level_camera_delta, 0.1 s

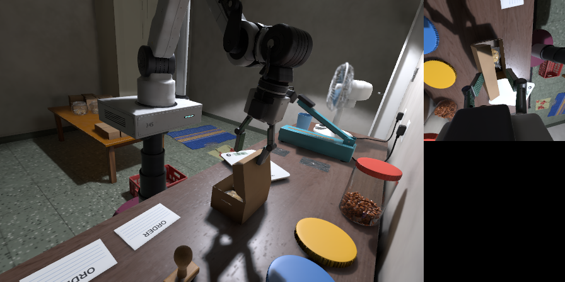R 116 221 486, -12 99 9, -76 -15 63, 55. Camera 376, 4 38 93, 100 -10 0

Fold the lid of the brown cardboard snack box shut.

R469527526493500492500
